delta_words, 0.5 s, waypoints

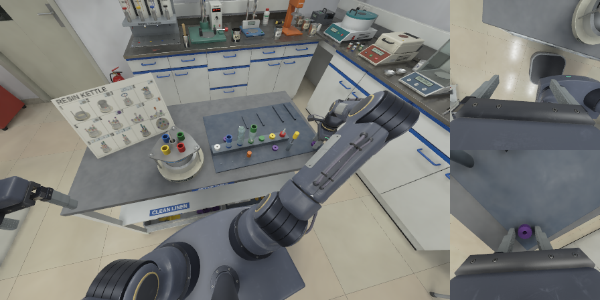R 479 631 487, 0 100 0, 33 0 94, 42. L -427 372 79, 0 100 0, 93 0 37, 110. Base. Head -22 55. Camera 658, 0 82 57, 100 0 0

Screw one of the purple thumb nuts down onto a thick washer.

R down 4 near 1 close 40 L right 0 tipaway 0 B500500500
